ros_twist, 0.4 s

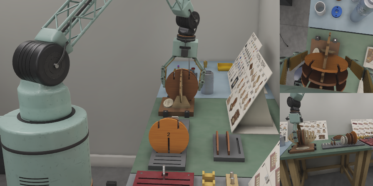R 763 -432 82, 1 9 -100, -1 -100 -9, 161. Base. Camera -1321 -517 700, 95 13 -29, 13 -99 -3

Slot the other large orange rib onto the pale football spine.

twist: {linear: {x: -0.001, y: -0.003, z: 0.051}, angular: {x: 0.00, y: 0.00, z: 0.00}}
gripper: {position: 0.161}
cmd_vel: {linear: {x: 0.000, y: 0.000}, angular: {z: 0.000}}
